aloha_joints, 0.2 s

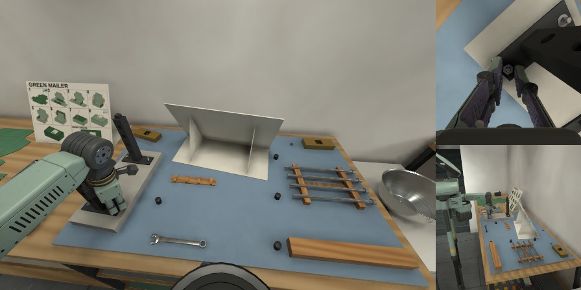R joints -110 98 83 123 89 93 33, 503 336 70, 3 18 -98, 73 67 14, 17. Torso joints 600. Base. Camera 240 3 558, 75 3 -66, 3 -100 0
[-1.914, 1.717, 1.441, 2.148, 1.556, 1.617, 0.576, 0.14, 0.600, 0.000, 0.000, 0.000]

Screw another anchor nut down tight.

[-1.912, 1.726, 1.445, 2.145, 1.555, 1.611, 0.133, 0.15, 0.600, 0.000, 0.000, 0.000]
